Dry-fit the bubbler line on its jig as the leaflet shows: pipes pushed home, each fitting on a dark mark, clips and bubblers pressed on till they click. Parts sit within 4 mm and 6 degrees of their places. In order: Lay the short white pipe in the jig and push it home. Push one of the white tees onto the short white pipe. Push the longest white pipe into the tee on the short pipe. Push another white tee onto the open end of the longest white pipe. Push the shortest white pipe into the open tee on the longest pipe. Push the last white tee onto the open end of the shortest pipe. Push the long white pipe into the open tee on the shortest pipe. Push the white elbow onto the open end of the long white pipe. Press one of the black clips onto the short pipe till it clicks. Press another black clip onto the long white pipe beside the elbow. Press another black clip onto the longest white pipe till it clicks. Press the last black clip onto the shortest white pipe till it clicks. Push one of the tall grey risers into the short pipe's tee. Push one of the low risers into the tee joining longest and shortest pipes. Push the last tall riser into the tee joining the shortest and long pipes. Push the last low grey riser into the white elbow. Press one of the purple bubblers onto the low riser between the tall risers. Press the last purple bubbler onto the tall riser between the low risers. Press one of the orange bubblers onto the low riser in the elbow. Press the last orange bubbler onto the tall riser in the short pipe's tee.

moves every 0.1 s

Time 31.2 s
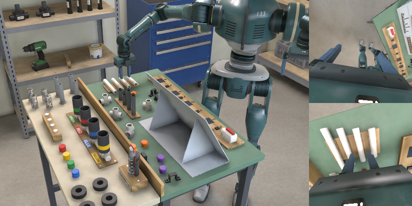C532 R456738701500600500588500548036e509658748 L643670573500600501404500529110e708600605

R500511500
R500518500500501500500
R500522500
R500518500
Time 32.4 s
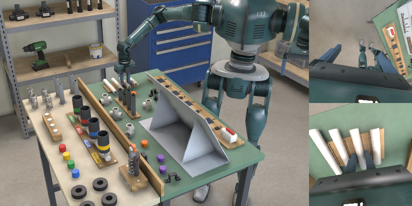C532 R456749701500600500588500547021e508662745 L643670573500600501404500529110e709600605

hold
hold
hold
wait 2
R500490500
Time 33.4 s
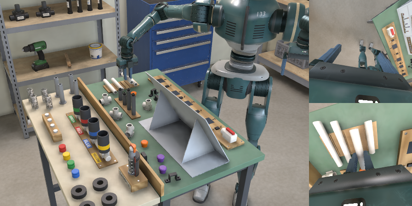C532 R460739698500600500588500548020e509658748 L643670573500600501404500529110e708600605

R542482461e500499500
R550488455e493499495
R552493453e486501489
R553496452e479503482
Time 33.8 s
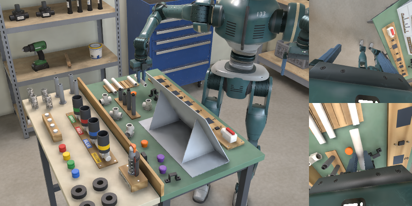C532 R482733677499600500588500548020e507657746 L643670573500600501404500529110e708600605

R552497452e466493470
R552498452500500500500e450474453
R552499452e443466432
R554500452e446469414
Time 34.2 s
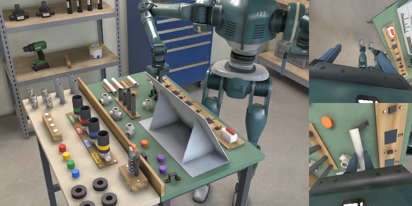C532 R504732657499600501588501548020e488649727 L642670573500600501404500529110e708600605

R554501452
R555501451e475495401 Le500500500
R553500451
R555501451
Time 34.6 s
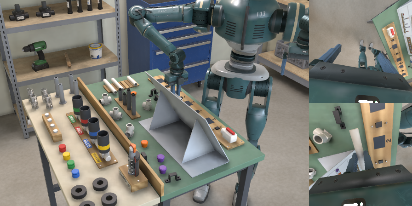C532 R524733639500600501588500548020e476645686 L642670573500600501404500529110e708600605

R553501450
R553501450e524507416
R553501450e533508423
R553503451e538508432
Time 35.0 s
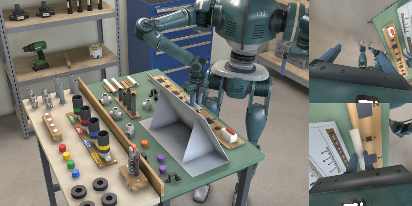C532 R549734616500600501588500548020e486649650 L642671573500600501404500529110e708600605

R552507453
R547511456499499500500
R541516462
R526518474
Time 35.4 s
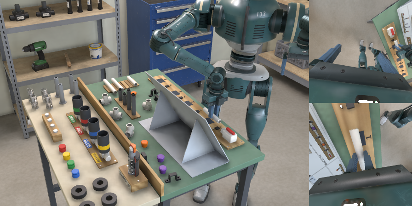C532 R568739599500600501588500548020e504655628 L643670573500600501404500529110e708600605

R512517487
R503511495
hold
R499501499
hold
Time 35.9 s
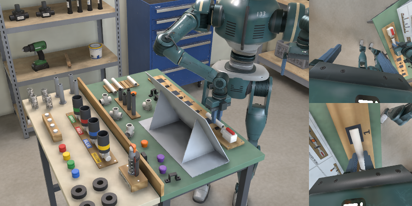C532 R570743597500600500588500548020e508658626 L642670573500600501404500529110e708600606

hold
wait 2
R499504499
R498508497500501500500
R500509494
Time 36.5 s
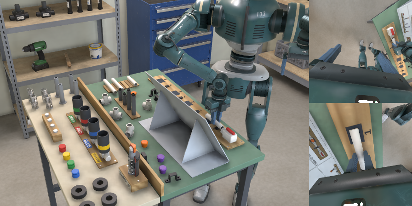C532 R570744596500600500588500548020e508659626 L643670573500600501404500529110e709600605

R503506491499500499500
R505503488
R506501487
R506501488
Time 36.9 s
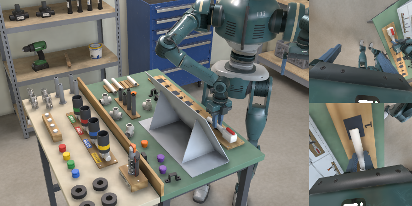C532 R571746592501600500588499548020e511660624 L643670573500600501404500529110e708600605

R505501490
R503501494
hold
hold
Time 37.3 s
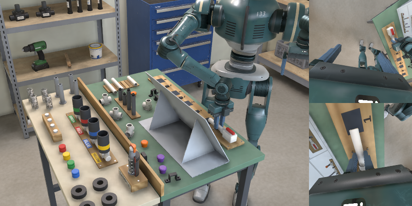C532 R572746590501600500588499548020e513661623 L642670574500600501404500529110e708600605

hold
R500500499
R499500500500500500516
hold
hold
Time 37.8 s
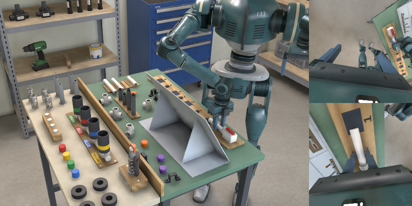C532 R572746590501600500588499548032e512661623 L643670573500600501404500529110e709600605

hold
hold
hold
R499490500500501500500
R496478500500503500514
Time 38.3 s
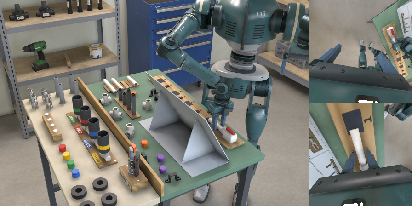C532 R572744590501600500588499547036e512660623 L643670573500600501404500529110e709600605

R486464499500509500500e483476506
R475455498500516500500
R465448497500522500500
R460447497500526500500
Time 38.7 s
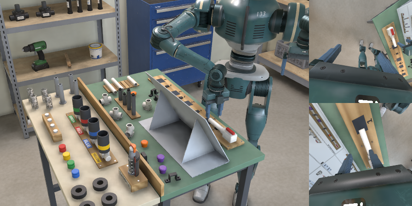C532 R563726589501600500596499528050e503649628 L643670573500600501404500529110e709600605

R457447496500528500500
R456449496501529500500
R455450496501530500500
R454450496501530501500
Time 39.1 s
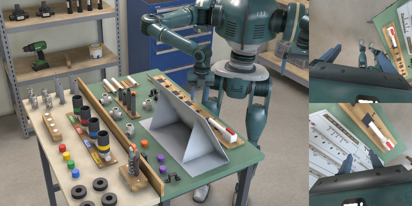C532 R544704588501600499599499486050e491639640 L643670573500600501404500529110e709600605

R453453497500530501500e484477527
R453456497500530501500
R452461496500531500500
R452467496501531500500
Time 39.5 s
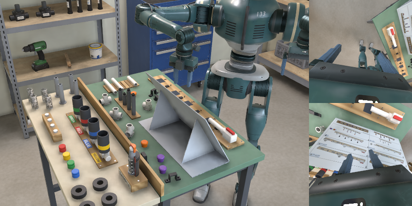C532 R527687587500600499587499450050e485631651 L643670573500600501404500529110e709600605

R453475497501531500500
R454482497500530501500
R456492498500528501500
R458500498500526501500
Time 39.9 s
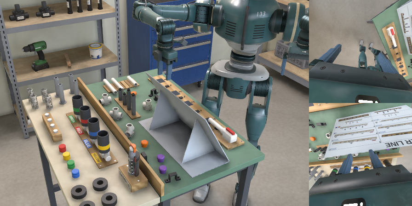C532 R505678586501600499552499415050e483629657 L643670573500600501404500529110e709600605

R462510499500524501500
R463517499500523501500
R462528499500524500500
R460537499500525500500
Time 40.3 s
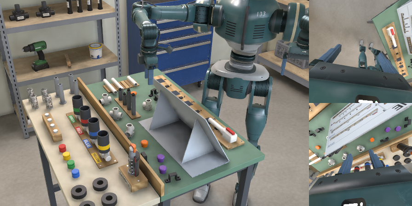C532 R491683585500600500524500403050e481633660 L643670573500600501404500529110e709600605

R461546499500524500500e499512499
R464550499500522501500
R470554499499519501500
R476557499499515501500
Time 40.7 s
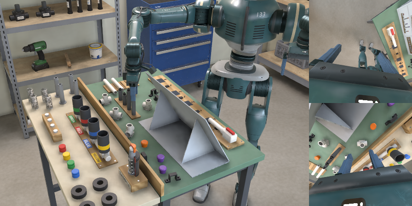C532 R474705585500600500487500401050e481639658 L643670573500600501404500529110e709600606

R484557500500511500500
R490552500500507500500
R496540499
R499525499
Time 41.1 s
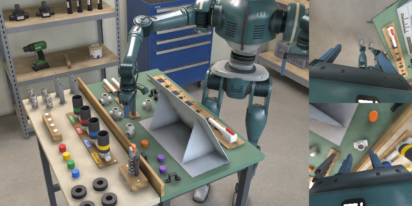C532 R469726585500600500475501403050e483648654 L642670573500600501404500529110e709600606

R500512500
R500504500
hold
hold
hold
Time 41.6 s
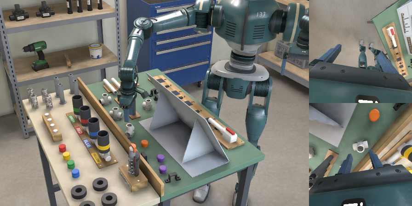C532 R469729585500600500475500403050e484650654 L642670573500600501404500529110e709600606

R500500500500501500500
hold
R500500500
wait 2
R501507500
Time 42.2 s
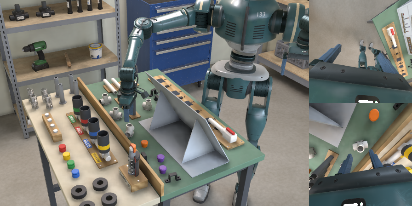C532 R469729585500600500475500403050e484650654 L643670573500600501404500529110e709600606

R501516500500499500500
R501526501
R500530500
R501525500
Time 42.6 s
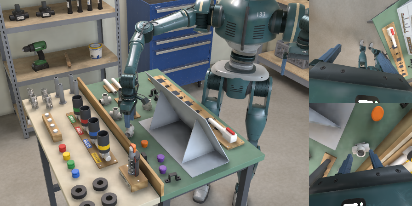C532 R469739585500600500475500403050e485654652 L642670573500600501404500529110e709600606

R500517500
R500508500
R500503500
hold
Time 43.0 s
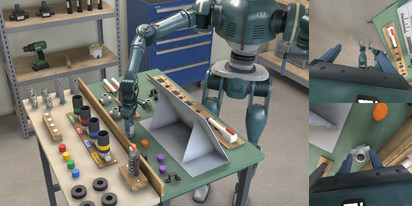C532 R469743585500600500475500403050e486657650 L642670573500600501404500529110e709600606

R500500500500500500460
R500500500500500500460
R500500500500500500460
R500500500500500500465
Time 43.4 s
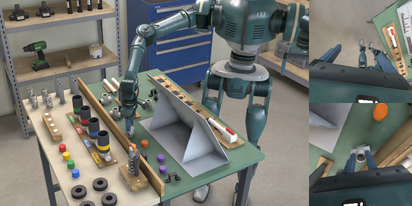C532 R469744585500600500475500403028e486657650 L643670573500600501404500529110e709600606

hold
hold
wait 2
R500490500
R500477500
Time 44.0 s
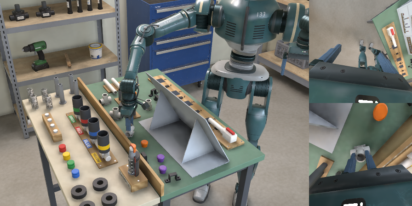C532 R469742585500600500475500403027e486656651 L642670573500600501404500529110e709600606

R500457500
R501443501
R503434501500499500500e491467515
R505432501
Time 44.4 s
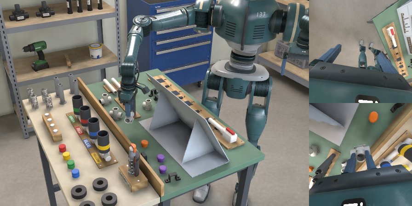C532 R469721585500600499476499403027e482646657 L642670573500600501404500529110e708600605

R508432502500498500500
R510434503501498500500
R513435504501497500500
R518437505501496499500
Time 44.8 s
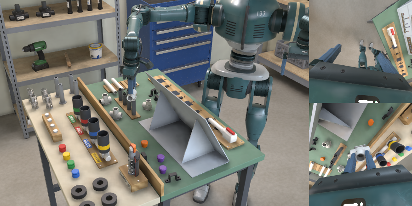C532 R474693587499600500479499402027e480635661 L642670573500600501404500529110e708600605

R522445507500495499500
R526454508500494500500
R529466510501493500500
R532475510501492500500
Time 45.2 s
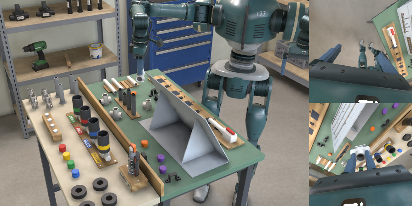C532 R483674590499600499486499401027e480629664 L642670573500600501404500529110e708600605

R539485512500491499500
R546493515500489499500e500493506
R550503517501488500500
R551512516501488500500
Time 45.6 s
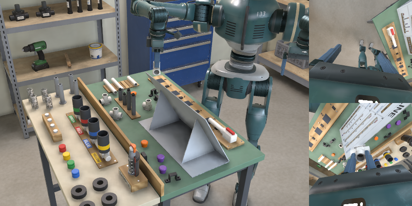C532 R502669596499600500503500400027e480627666 L643670573500600501404500529110e708600605

R550522516500488499500
R548530515500488499500
R547539516500489499500
R547545515501489499500
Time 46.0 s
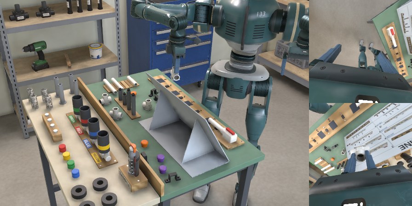C532 R523681602499600500519500402027e480630664 L642670573500600501404500529110e708600606

R545550515500489499500
R541552514500490499500e507514478
R539554513500491499500
R537554512500491500500
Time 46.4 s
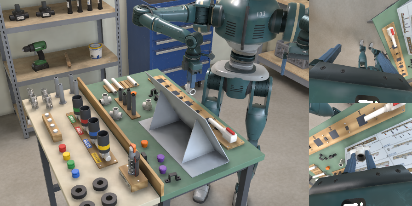C532 R541703608500600500534500406027e483636654 L642670573500600501404500529110e708600605

R536555512500491500500
R535555512499492499500
R531554511499493499500e519529474
R525550508500494500500e519527477
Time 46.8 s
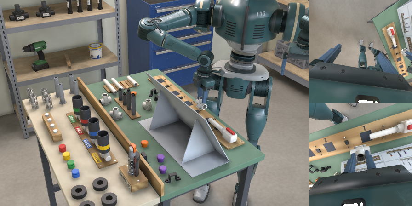C532 R555726613500600500545500410027e490648642 L642670573500600501404500529110e708600605

R515537504500496500500e514522486
R507524503e506514495
R502511501
hold
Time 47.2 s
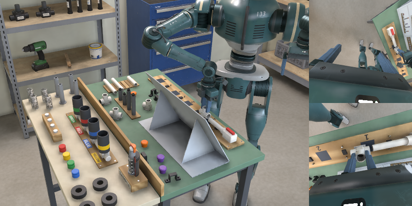C532 R559738614500600500548500412027e494655638 L642670573500600501404500529110e708600605

hold
hold
hold
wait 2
R500504500
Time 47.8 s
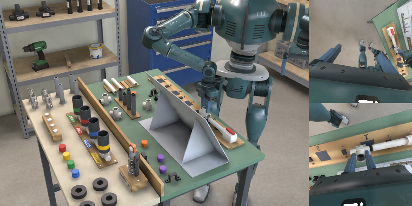C532 R559738614500600500548500412027e494655638 L642670573500600501404500529110e708600605

R501508499500499501500
R503508496
R506505493
R507502489
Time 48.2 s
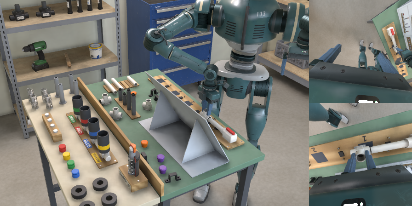C532 R561741612499600500548501412027e497657636 L643670573500600501404500529110e708600605

R507500488
R506501489
R505501491
hold
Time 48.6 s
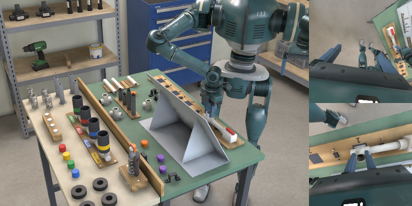C532 R563741608499600501548501412027e499657633 L643670573500600501404500529110e708600605

hold
R500501498499500500500
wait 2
R500500499
R500500500499500500523
hold
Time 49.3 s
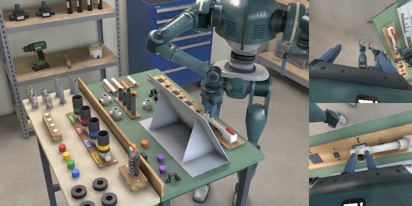C532 R563741608499600500548500412033e500657633 L643670573500600501404500529110e708600605

hold
hold
hold
hold
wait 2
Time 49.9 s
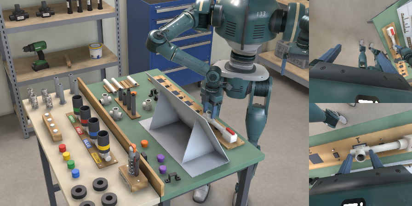C532 R563741608499600500548500412050e499657633 L643670573500600501404500529110e708600605

R500489500
R499478501500500500486
R494472503500502500500
R487472508501505500500e485481512
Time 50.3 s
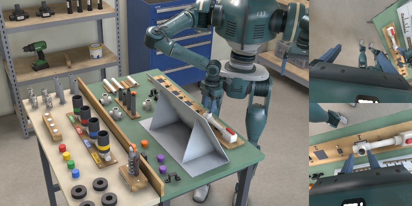C532 R562732609499600500546500411036e497653634 L643670573500600501404500529110e708600605

R472475517500510500500e475480527
R457481526500515500500
R447488533501519500500
R443492536501521500500
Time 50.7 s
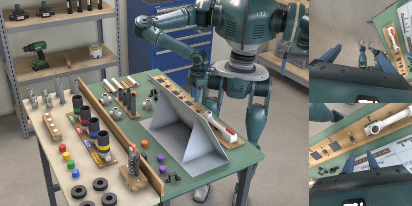C532 R543724621499600500525500403036e484647652 L642670573500600501404500529110e709600605

R441494536500522500500
R442496536500521500500
R442498537501521500500
R442500538501521500500
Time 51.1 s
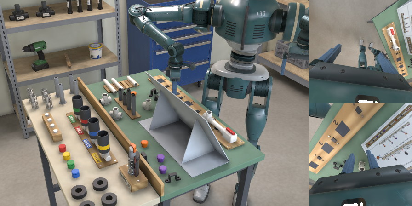C532 R519723636500600500494500400036e476644688 L642670573500600501404500529110e709600605

R442501538500520501500
R442503538500520501500e520497571
R442504539500520500500e524500562
R443505539501519500500e524500552
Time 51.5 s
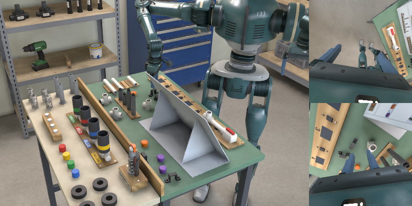C532 R494724652500600500466500406036e483643719 L643670573500600501404500529110e709600605

R443506540501519500500e523500541
R444507539500519500500e520499531
R444508539500519501500e517499524
R444509541500518501500e513500517
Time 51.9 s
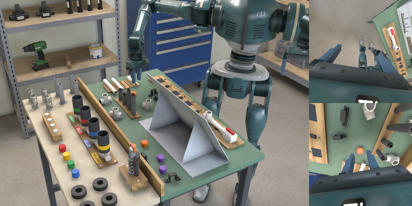C532 R471727669500600500441500419036e492643733 L643670573500600501404500529110e709600605

R445510540500518501500e509502511
R444510541501518501500e504502505
R445511540500518501500e498504497
R446514539500517500500e495506493
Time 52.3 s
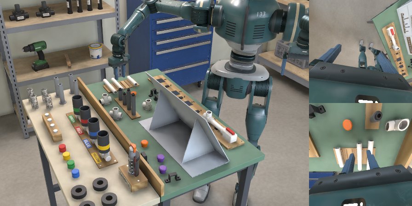C532 R448731687500600500422500437036e494644736 L642670573500600501404500529110e709600606

R449516536500516501500e490507487
R456517532501514501500e487508483
R470516521501509501500
R483513511500505501500
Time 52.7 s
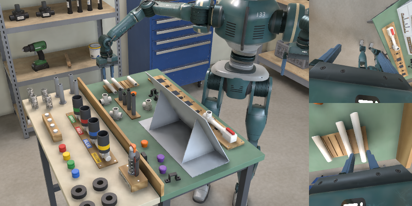C532 R432739698500600500413500451036e490647730 L642670573500600501404500529110e709601606

R493508504
R498504501
hold
hold
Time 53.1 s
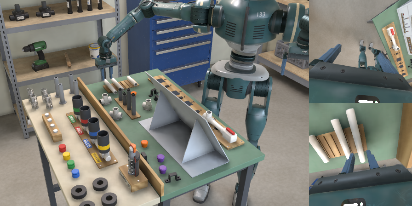C532 R431740699500600500412500452036e489648728 L643670573500600501404500529110e709600606

hold
hold
hold
R502509500
R503518499
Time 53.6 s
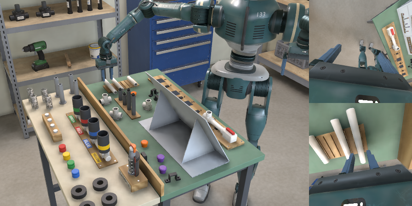C532 R432743699500600500412500452036e488648728 L643670573500600501404500529110e708600606

R502520499
R501517500
R500510500
hold
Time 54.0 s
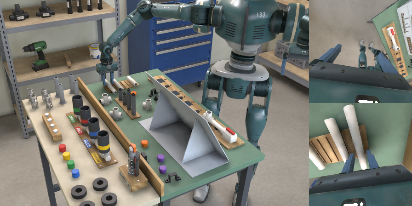C532 R432748698500600500412500452036e486649724 L642670573500600501404500529110e709600606

R500501500
hold
R500500500500500499464
hold
